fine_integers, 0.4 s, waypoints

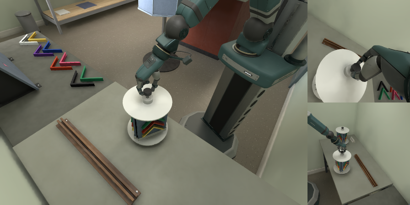R 625 0 279, 0 0 -100, 100 -3 0, 16, tips 15 25 124, 15 68 125, 6 45 62. Base. Camera 837 381 706, -35 -56 -75, -86 51 3
62545,-33,27851,-22513,-21895,14,1643,1508,2472,12393,1525,6769,12492,616,4460,6243,0,0,0

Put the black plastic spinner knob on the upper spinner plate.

62566,71,27205,-22475,-21908,-15,100,1627,4012,12006,1723,5305,12106,616,4463,6234,16,0,-1
